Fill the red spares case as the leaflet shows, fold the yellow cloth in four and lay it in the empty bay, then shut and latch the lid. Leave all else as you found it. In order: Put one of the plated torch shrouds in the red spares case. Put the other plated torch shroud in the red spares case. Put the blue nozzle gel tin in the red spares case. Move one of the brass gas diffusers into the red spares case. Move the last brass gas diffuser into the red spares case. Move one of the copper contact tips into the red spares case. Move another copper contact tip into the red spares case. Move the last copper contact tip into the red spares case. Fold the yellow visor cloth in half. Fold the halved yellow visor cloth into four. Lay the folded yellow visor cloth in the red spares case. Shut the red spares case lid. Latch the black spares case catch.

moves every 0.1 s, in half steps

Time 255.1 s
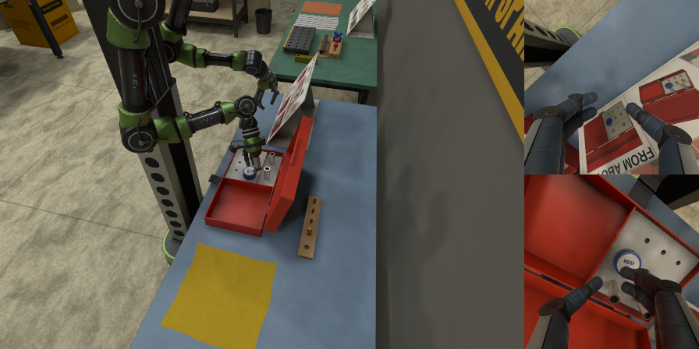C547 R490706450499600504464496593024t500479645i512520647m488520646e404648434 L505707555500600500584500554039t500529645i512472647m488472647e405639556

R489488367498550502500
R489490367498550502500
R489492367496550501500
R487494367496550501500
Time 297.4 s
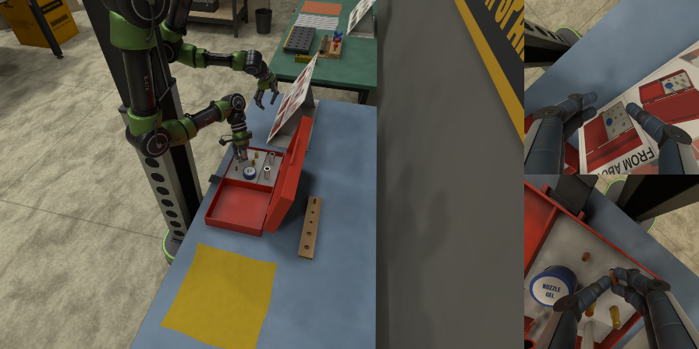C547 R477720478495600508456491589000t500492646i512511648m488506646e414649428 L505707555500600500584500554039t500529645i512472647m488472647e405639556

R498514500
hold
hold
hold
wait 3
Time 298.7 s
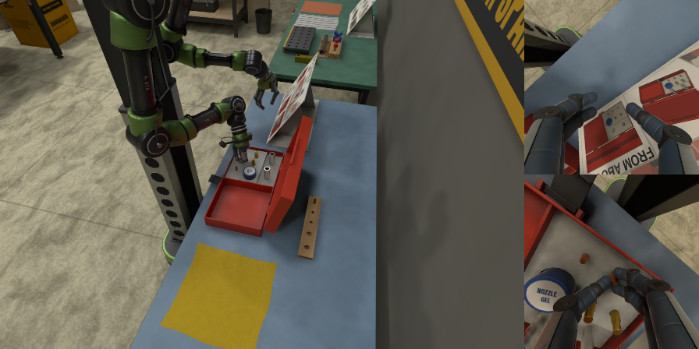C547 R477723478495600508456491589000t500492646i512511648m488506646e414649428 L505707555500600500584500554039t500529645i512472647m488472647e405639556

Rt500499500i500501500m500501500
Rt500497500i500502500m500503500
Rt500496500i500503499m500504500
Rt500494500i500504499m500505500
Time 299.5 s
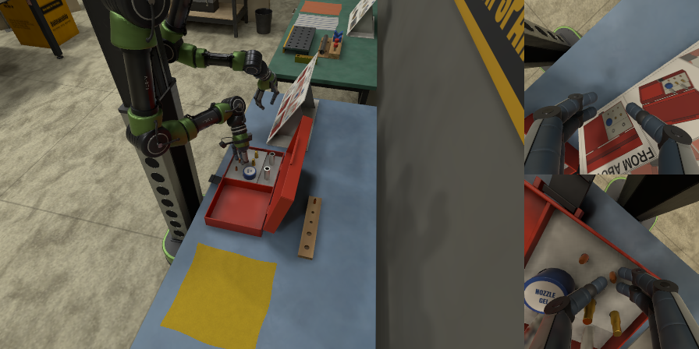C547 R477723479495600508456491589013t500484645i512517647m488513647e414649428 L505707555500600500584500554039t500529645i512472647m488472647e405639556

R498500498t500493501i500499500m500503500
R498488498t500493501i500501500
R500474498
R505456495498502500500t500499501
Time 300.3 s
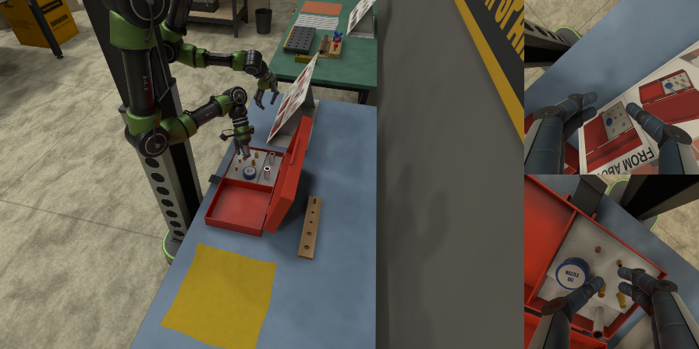C547 R480710474497600505458494591018t500481646i512517647m488516647e413649428 L505707555500600500584500554039t500529645i512472647m488472647e405639556

R557398432493512493500
R560398429496512491500
R562398427498512489500
R562400427499512487500
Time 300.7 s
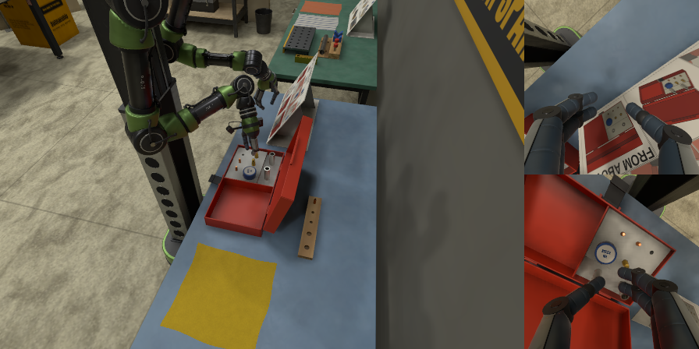C547 R490693463502600503464498593017t500482646i512517647m488516647e411649432 L505707555500600500584500554039t500529645i512472647m488472647e405639556

R564400426499512487500
R566400426497512485500
R568400426497512485500
R570404427497514483500
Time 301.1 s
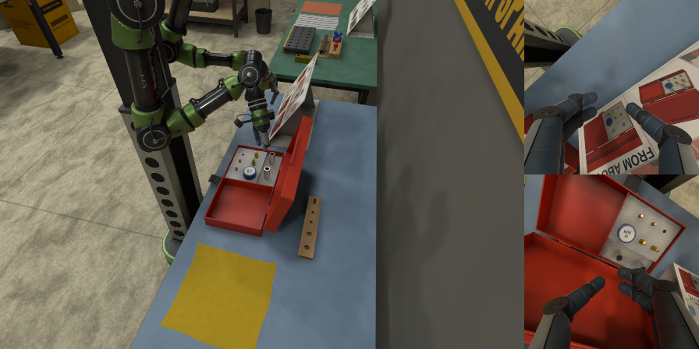C547 R502676450510599502471501596017t500482646i512517647m488516647e415650438 L505707555500600500584500554039t500529645i512472647m488472647e405639556

R572406427499514484500
R577414426500516482500
R583422425499518484500
R593440423501524486500
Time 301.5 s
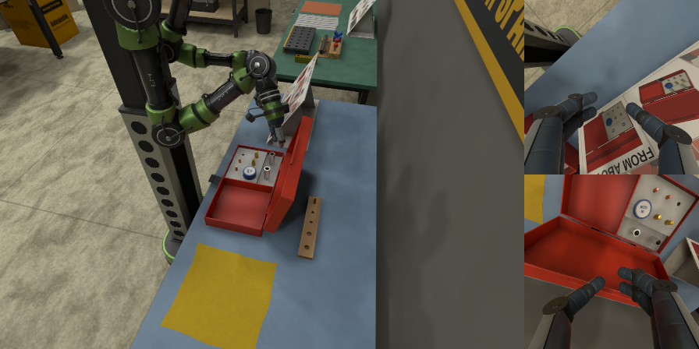C547 R515661438520598501480503598017t500482646i512517647m488516647e427651443 L505707555500600500584500554039t500529645i512472647m488472647e405639556

R604462423502528488500
R611494429505534495500
R613524436506536499500
R611552445507540504500
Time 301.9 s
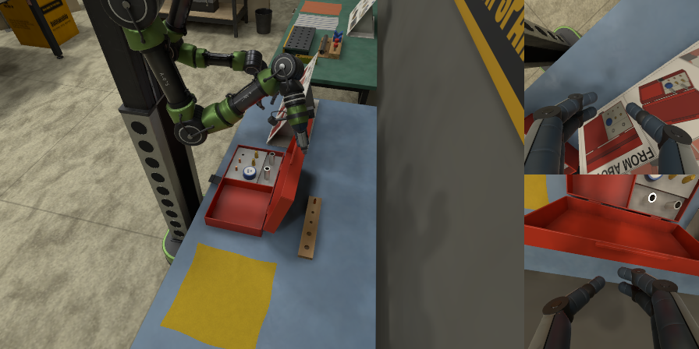C547 R533658426523597500498500600017t500482646i512517647m488516647e446649443 L505707555500600500584500554039t500529645i512472647m488472647e405639556

R605574454509542508500
R596588463508544510500
R584598470510544512500
R572602480508544512500
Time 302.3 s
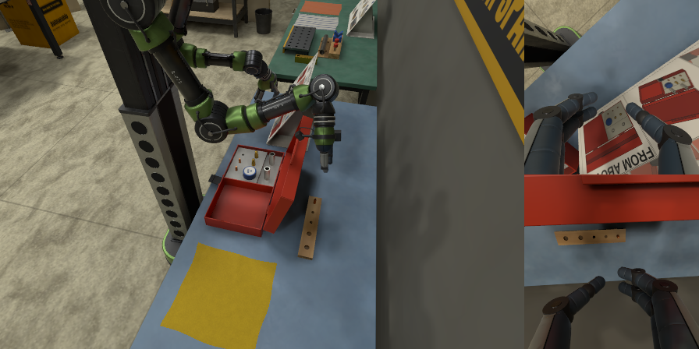C547 R550672418517598500522496597017t500482646i512517647m488516647e463644440 L505707555500600500584500554039t500529645i512472647m488472647e405639556

R560602488508544512500
R546600495508546512500
R535596501508546510500
R519590506506548509500
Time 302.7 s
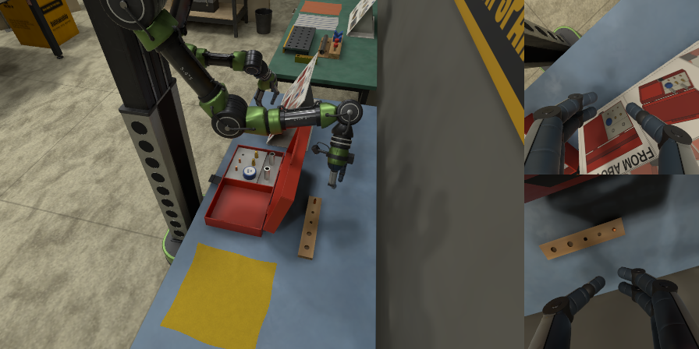C547 R560689417510599502547494588017t500482646i512517647m488516647e476638439 L505707555500600500584500554039t500529645i512472647m488472647e405639556

R506586511507548507500
R492582519507548506500
R481578523507546506500
R470574528505546505500
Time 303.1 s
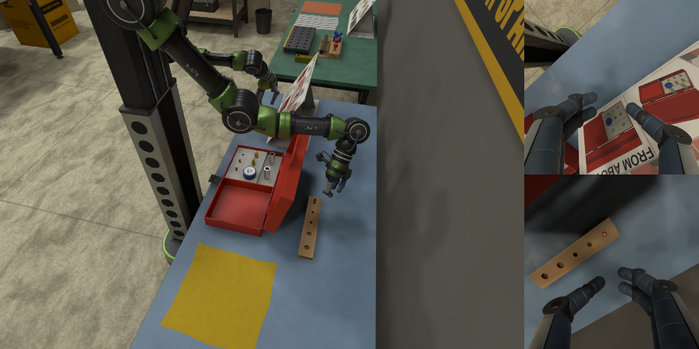C547 R560704420507600503570493571017t500482646i512517647m488516647e483633438 L505707555500600500584500554039t500529645i512472647m488472647e405639556

R461572531505546503500
R457568532505546503500
R453562531506542501500
R460548526506534501500
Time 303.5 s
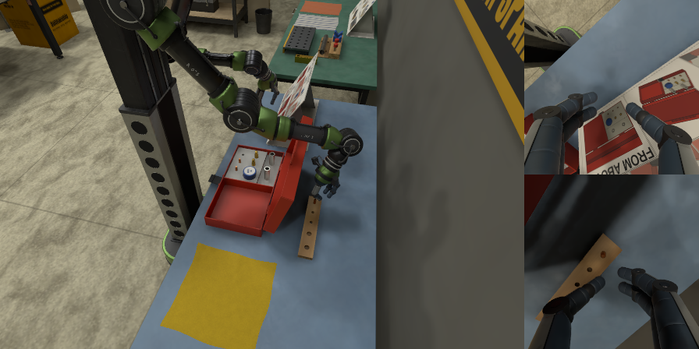C547 R553716425505600504586493550017t500482646i512517647m488516647e483633438 L505707555500600500584500554039t500529645i512472647m488472647e405639556

R468536518504524501500
R480520510
R491508504502506500500
hold
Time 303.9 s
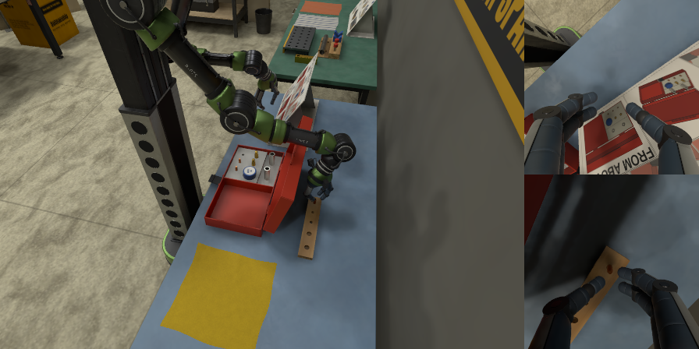C547 R549721427505600505591493540017t500482646i512517647m488516647e481634438 L505707555500600500584500554039t500529645i512472647m488472647e405639556

hold
R498498500
hold
R496506499
R496518499
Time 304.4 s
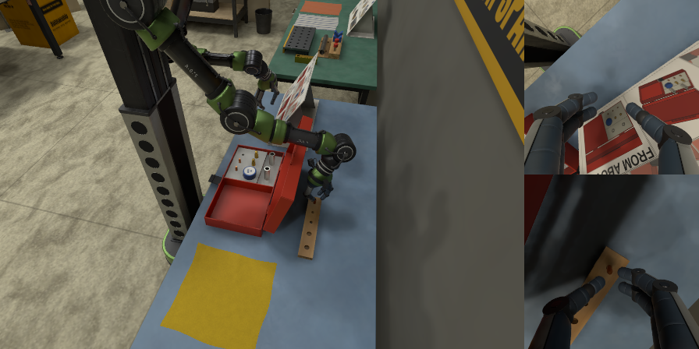C547 R549721427505600506591493540017t500482646i512517647m488516647e482634438 L505707555500600500584500554039t500529645i512472647m488472647e405639556

R496530501
R496534501
R496528501
hold
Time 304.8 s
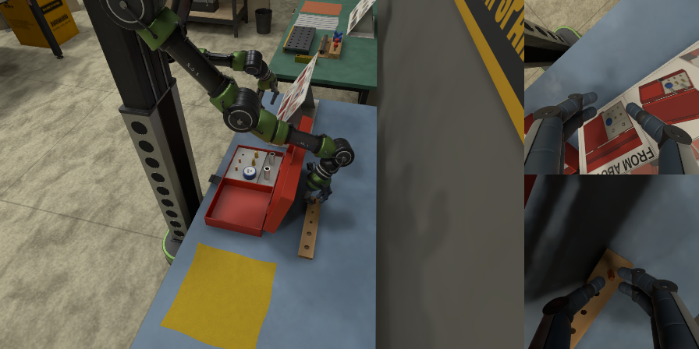C547 R549726427505600506591493540017t500482646i512517647m488516647e484632438 L505707555500600500584500554039t500529645i512472647m488472647e405639556

R498504500
hold
Rt500506500i500494500m500495500
hold
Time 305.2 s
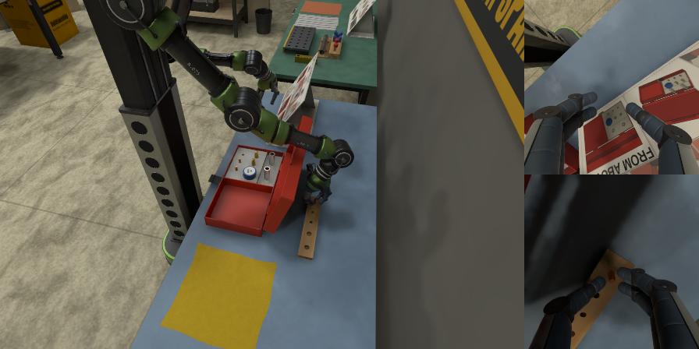C547 R549727427505600506591493540013t500485646i512515647m488515647e485632438 L505707555500600500584500554039t500529645i512472647m488472647e405639556

Rt500506500i500494500m500495500
Rt500506500i500493500m500494500
Rt500506500i500494500m500495500
Rt500501500i500498499m500495500
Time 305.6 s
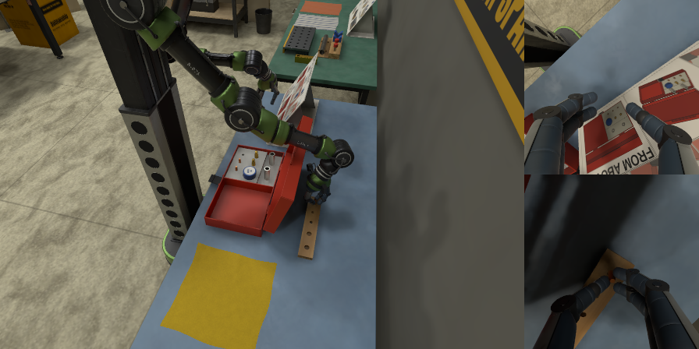C547 R549727427505600506591493540002t500490647i512511648m488508647e485632438 L505707555500600500584500554039t500529645i512472647m488472647e405639556

Rt500503498i500496498m500499499
Rt500505497i500493497m500498498
R498490500i500494498m500499499
R498474500
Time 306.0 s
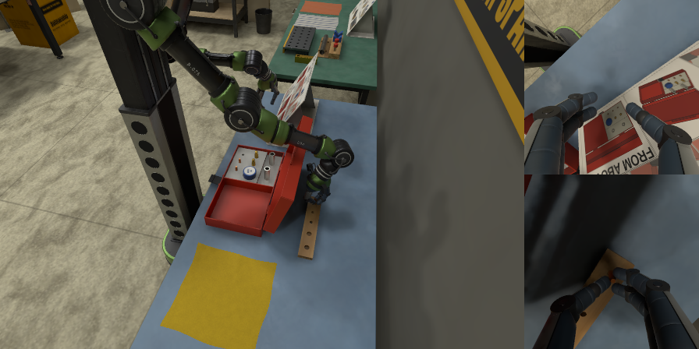C547 R549726427505600506591493540001t500491645i512510648m488506645e485632438 L505707555500600500584500554039t500529645i512472647m488472647e405639556

R500462500500496502500
R502458498500488502500
R511454494499478504500
R524448491497466504500
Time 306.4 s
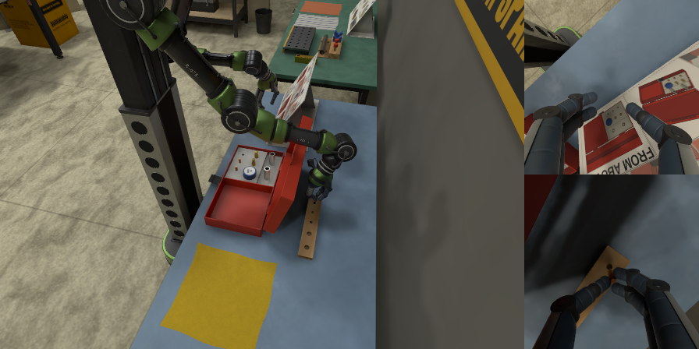C547 R550719427504600506588494547001t500491645i512511648m488506646e482633438 L505707555500600500584500554039t500529645i512472647m488472647e405639556

R538440485496460501500
R544436485496454499500
R544432485496454497500
R539428488496452497500
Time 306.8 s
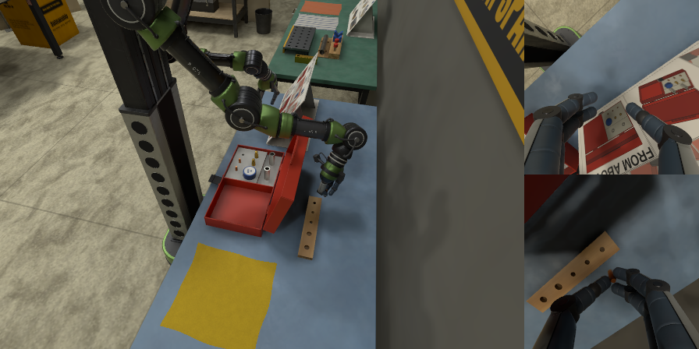C547 R558709424503600505573495568001t500491645i512511648m488506646e485631439 L505707555500600500584500554039t500529645i512472647m488472647e405639556

R529424490495452495500
R520422494495452493500
R506420499493452493500
R497416504493454493500
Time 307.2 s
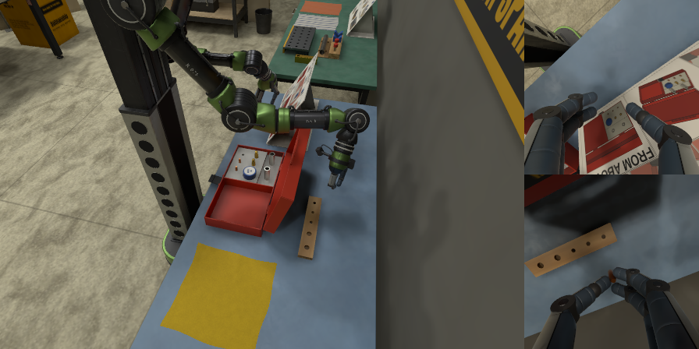C547 R561696423505600503551495586001t500491645i512511648m488506646e482634440 L505707555500600500584500554039t500529645i512472647m488472647e405639556

R483414511493454493500
R472410515494454491500
R461408521492454490500
R452406525492454490500
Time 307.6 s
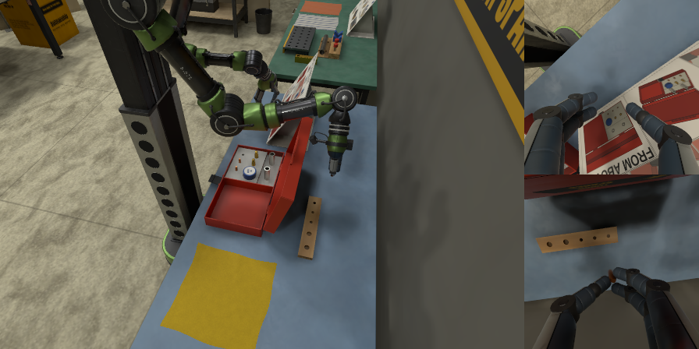C547 R557680426510599501526497597000t500491645i512511648m488506646e473640442 L505707555500600500584500554039t500529645i512472647m488472647e405639556

R443406529492454490500
R434406533492454490500
R425408538492454488500
R417410544490454490500
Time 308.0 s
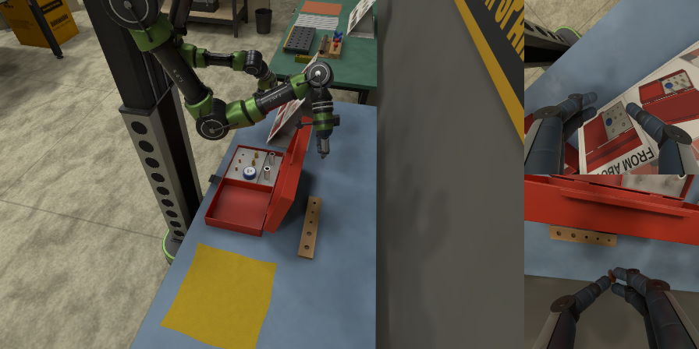C547 R547665431517599499499501600000t500491645i512511648m488506646e461645444 L505707555500600500584500554039t500529645i512472647m488472647e405639556

R408416548492454490500t500503499i500493497
R399426555491454492500
R391450563495458495500
R389482571496462497500
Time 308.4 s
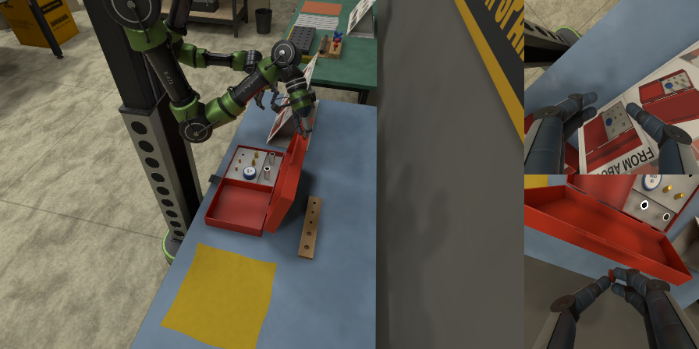C547 R530653441521598499473506596001t500490645i512510647m488506646e446649446 L505707555500600500584500554039t500529645i512472647m488472647e405639556

R392518576499468504500
R401548575500474508500
R411572575499480514500
R421588574501484516500
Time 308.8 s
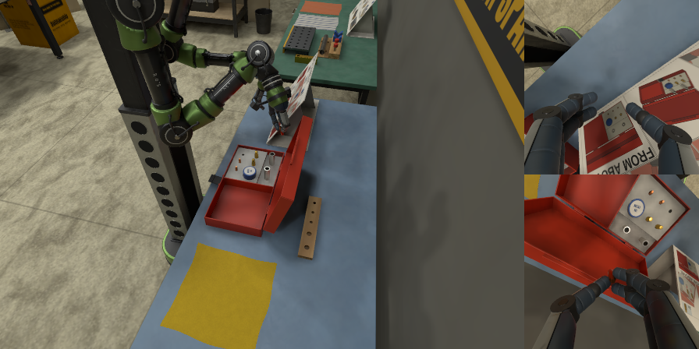C547 R514661454517599501459506591001t500490645i512510647m488506646e430651443 L505707555500600500584500554039t500529645i512472647m488472647e405639556

R428596573500486518500
R432602570500486518500
R436604571500486518500
R437604569500488518500
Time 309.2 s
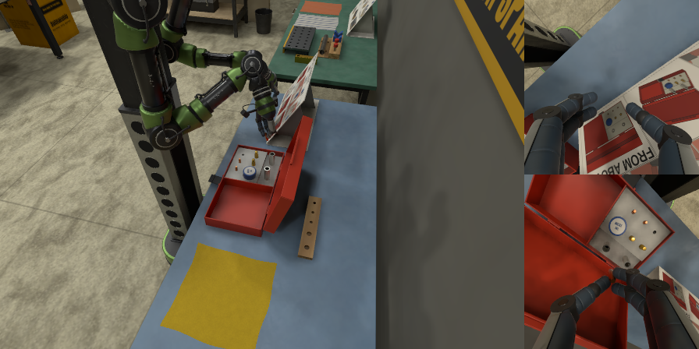C547 R503678466507600501451502587001t500490645i512510647m488506646e421651439 L505707555500600500584500554039t500529645i512472647m488472647e405639556

R439602569501488516500
R437602569499490516500
R436602571500490512500
R434602570500490510500
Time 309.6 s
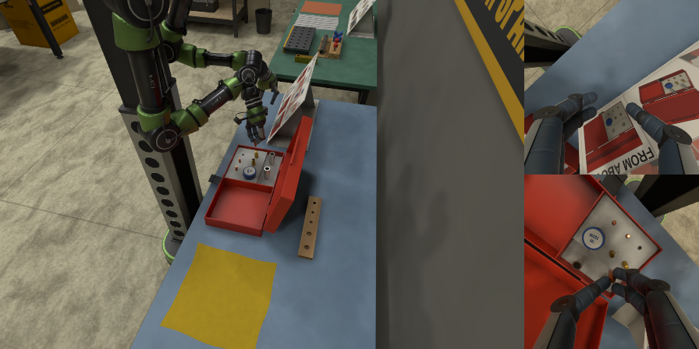C547 R492696478498600500446499584001t500490645i512510647m488506646e420651436 L505707555500600500584500554039t500529645i512472647m488472647e405639556

R435598568503490507500
R436592564505490505500
R446580554507492506500
R459562541507494506500
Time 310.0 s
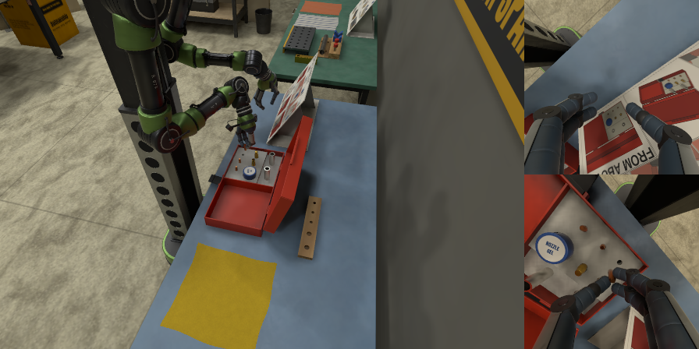C547 R482711488495600502442496581001t500490645i512510647m488506646e421651434 L505707555500600500584500554039t500529645i512472647m488472647e405639556

R474540525
R485518513504498503500
R495506505
hold
hold
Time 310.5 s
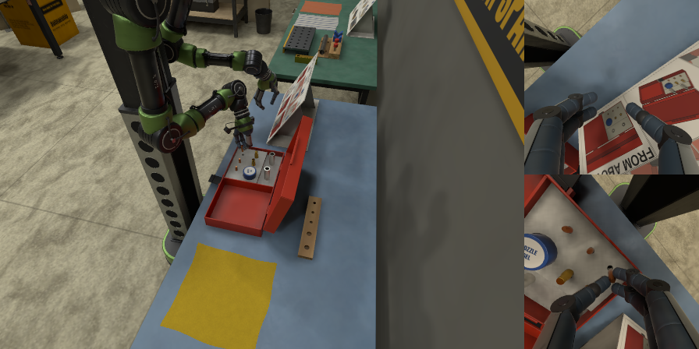C547 R479715491493600504441493580001t500490645i512510647m488506646e421651434 L505707555500600500584500554039t500529645i512472647m488472647e405639556

hold
R500512500
R500524500502500500500
R500530500
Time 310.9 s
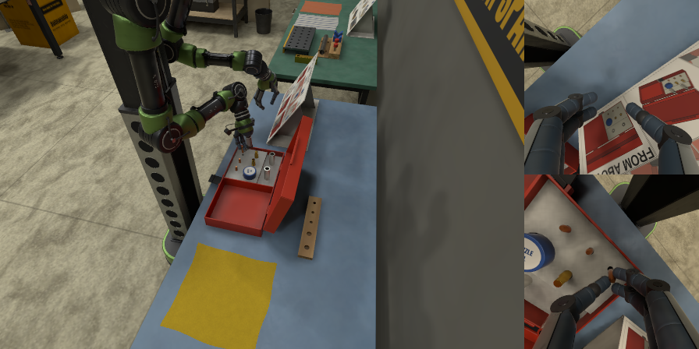C547 R479717491493600504441493580001t500490645i512510647m488506646e421651434 L505707555500600500584500554039t500529645i512472647m488472647e405639556

R500526500
R500520500
R500516500
R500512500
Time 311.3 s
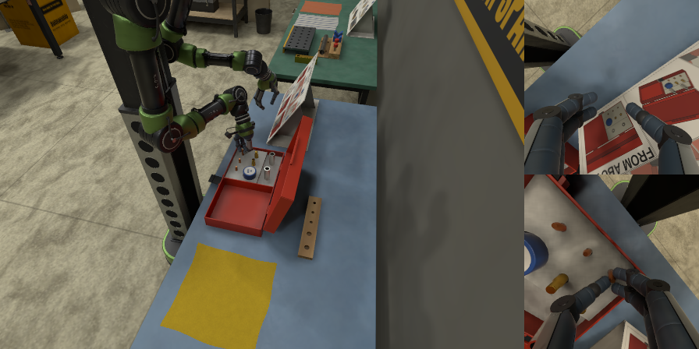C547 R480721491493600504441492580001t500490645i512510647m488506646e421651435 L505707555500600500584500554039t500529645i512472647m488472647e405639556

hold
hold
hold
R500506500
R498512500t500503499i500495498
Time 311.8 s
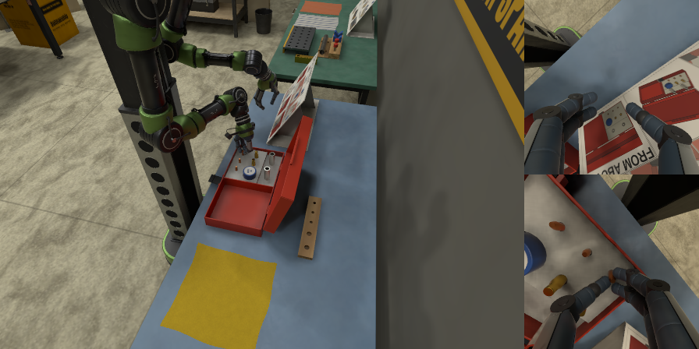C547 R480722491493600504441492580001t500490645i512510647m488506646e422651435 L505707555500600500584500554039t500529645i512472647m488472647e405639556

Rt500501500i500498500
R498506500t500499500i500501500m500501500
Rt500498500i500502500m500503500
Rt500496499i500503499m500504500
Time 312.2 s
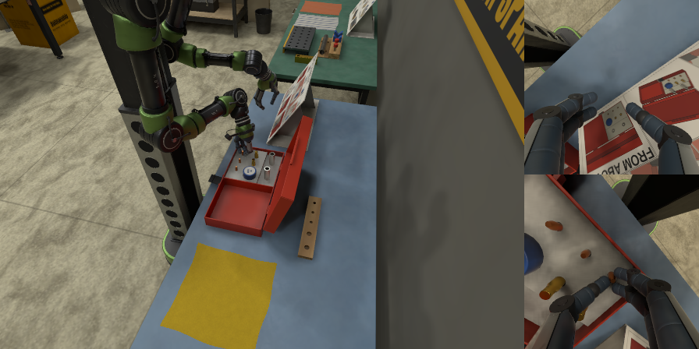C547 R480723491493600504441492580004t500489646i512512648m488507646e422651435 L505707555500600500584500554039t500529645i512472647m488472647e405639556

Rt500495499i500504499m500505500
Rt500496500m500505501
Ri500502500m500505501
R500496500t500497501i500502500m500505501 L498498500
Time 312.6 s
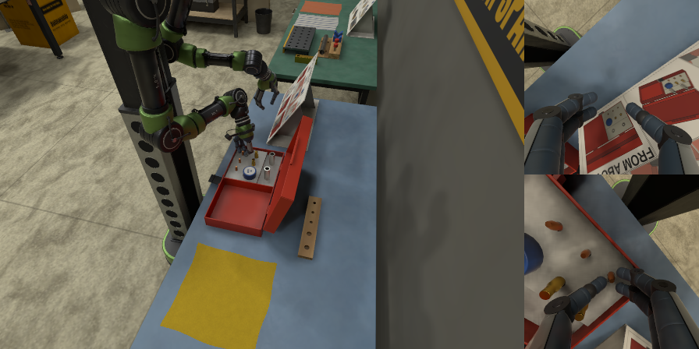C547 R480723491493600504441492580012t500484645i512515647m488513646e422651435 L505707555500600500584500554039t500529645i512472647m488472647e405639556

R500484500t500498500m500504500 L491492496500494500500
R502470498500498500500m500503500 L481486494500488500500
R507454493498494498500 L468474489500480500500
R519444488497490495500t500496500i500504500m500504500 L456468487500474500500
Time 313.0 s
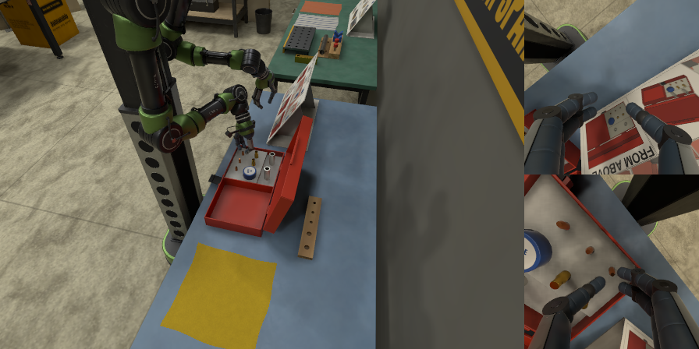C547 R481718490493600504439493579016t500483645i512516647m488516646e421651434 L501704554500600500580500560039t500529645i512472647m488472647e403638558

R539434478496484491500t500488500i500512500m500512500 L449466481500470500500
R557432469494482489500 L449470479500468500500
R560444467496482491500 L461480482502474500500
R552464474495486493500 L472488486502480502500
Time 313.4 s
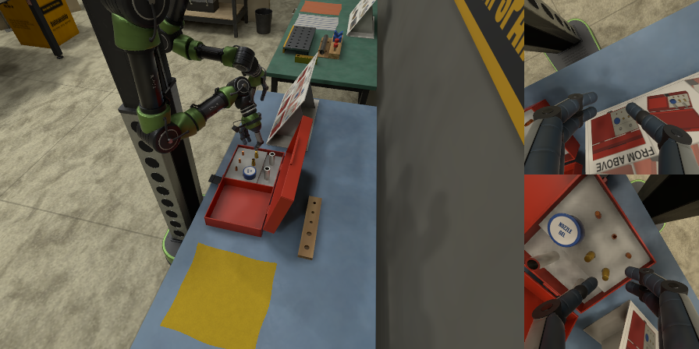C547 R489707486498600501431498573039t500471645i512527647m488527647e420651434 L493700551500600500569500573039t500529645i512472647m488472647e401635569

R532482484 L486496491
R516494491
L498500498500498500500
R500500498
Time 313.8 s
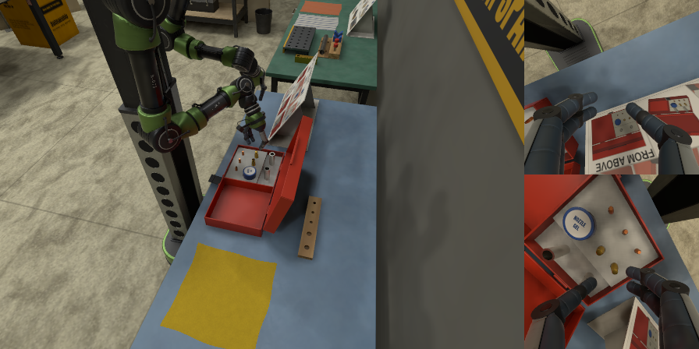C547 R493706484499600500430500571040t500471645i512528647m488528647e420651435 L492699550500600500566500575039t500529645i512472647m488472647e403635572

hold
hold
B500499498
B501497492
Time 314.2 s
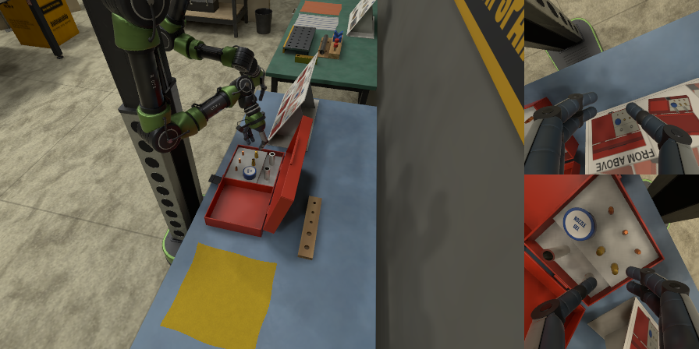C547 R492706484500600500430500571040t500471645i512528647m488528647e420651435 L493700550500600500566500575039t500529645i512472647m488472647e403635572

B503493483
B504489473
B505484463
L499498494 B506481454
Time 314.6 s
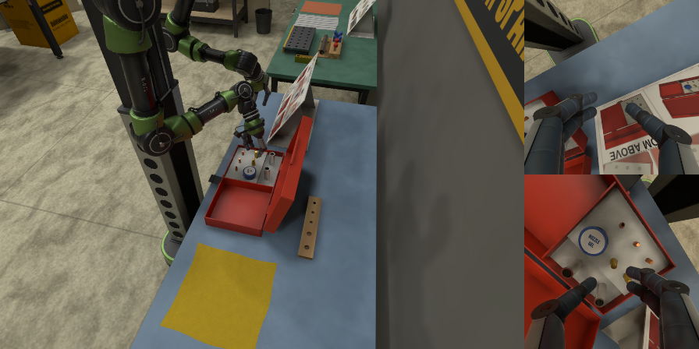C547 R491706472500600500437500577040t500471645i512528647m488528647e416651431 L497700538500600500573500569039t500529645i512472647m488472647e409635569

B507478446
B507475439
B508472433
B508470427
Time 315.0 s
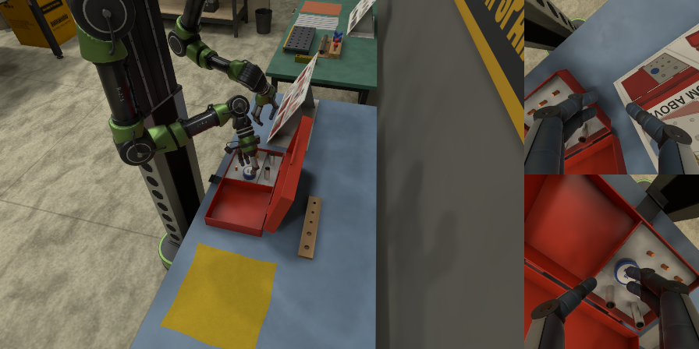C547 R485706448500600500452500588040t500471645i512528647m488528647e404651422 L503700512500600500584500554039t500529645i512472647m488472647e421635559

B509468423
B509466419
B509465417
B509465416
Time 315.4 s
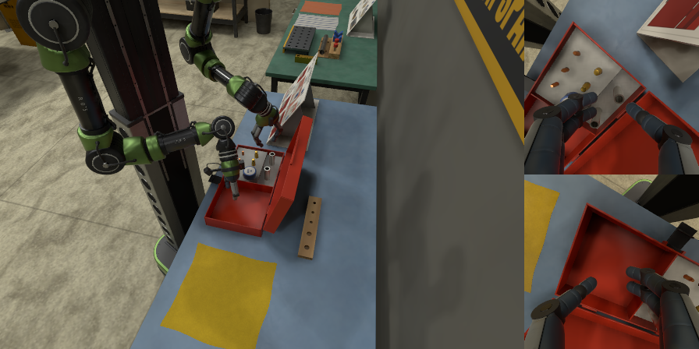C547 R471706419500600500474500597040t500471645i512528647m488528647e386651413 L503700477500600500594500533039t500529645i512472647m488472647e434635543

B509465416
B509466417
B509467419
B509468423
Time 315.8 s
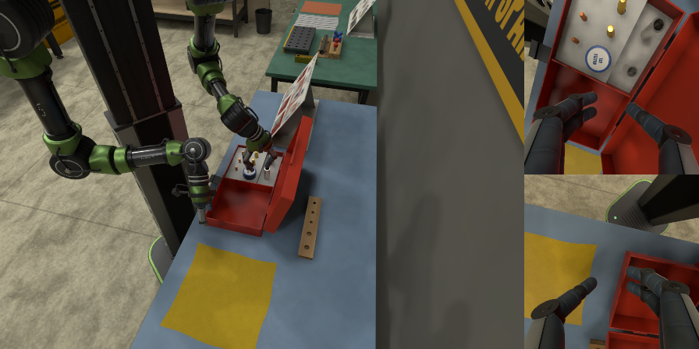C547 R450706395500600500498500600040t500471645i512528647m488528647e366651409 L495699443500600500600500509039t500529645i512472647m488472647e444635523

B509470427
B508472432
B507475439
B506478447
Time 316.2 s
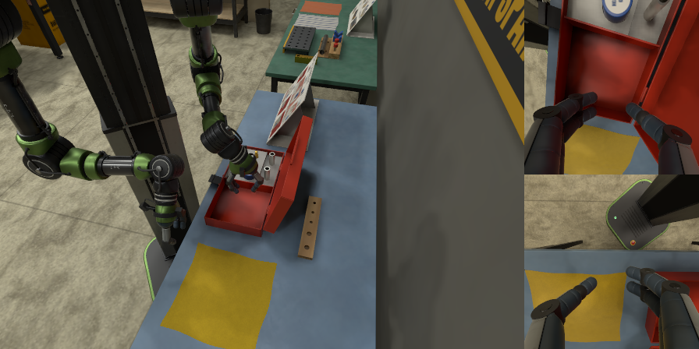C547 R429706379500600501517499599040t500471645i512528647m488528647e349651409 L483699417500600500599500490039t500529645i512472647m488472647e449635505

B506482455
B505485463
B504489472
B502493481
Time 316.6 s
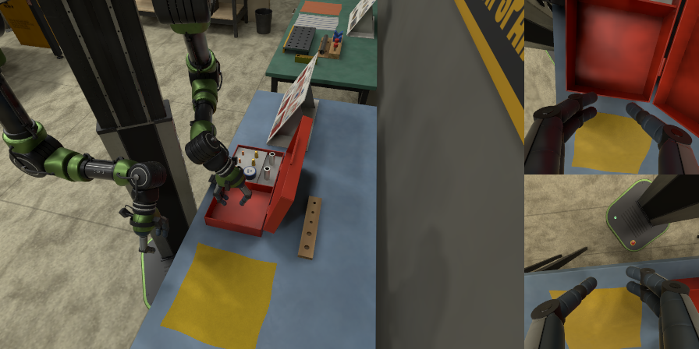C547 R417706372500600500527499596040t500471645i512528647m488528647e339651411 L475699406500600500598500480039t500529645i512472647m488472647e449635495

hold
hold
hold
hold
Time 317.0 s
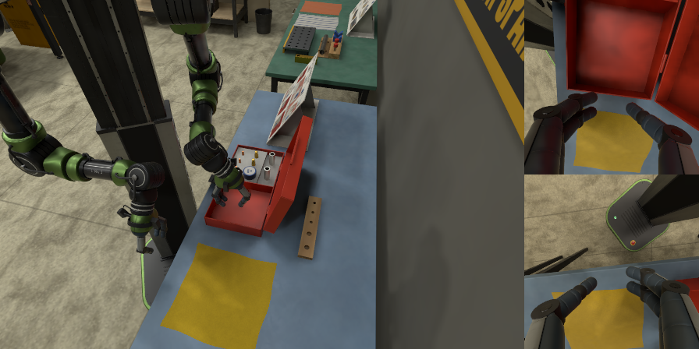C547 R417706372500600500528500596040t500471645i512528647m488528647e338651411 L474699405500600500598500479039t500529645i512472647m488472647e450635494

hold
hold
R502502491500500497500 L496496489495492506500
R509506484497498495500 L497492476488484511500
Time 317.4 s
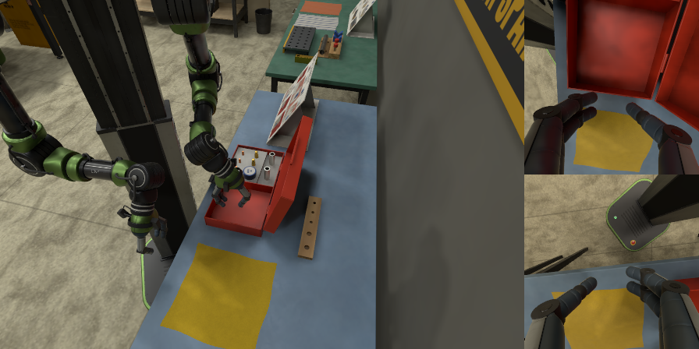C547 R417706372501600500527500596040t500471645i512528647m488528647e338651411 L474699404498600499598501481039t500529645i512472647m488472647e449635494

R521512470495496490500 L501490450479468521500
R530518460495492488500 L506494426473456527500
R538522451495490485500 L519506405471446530500
R540524448495488485500 L531520392475442529500
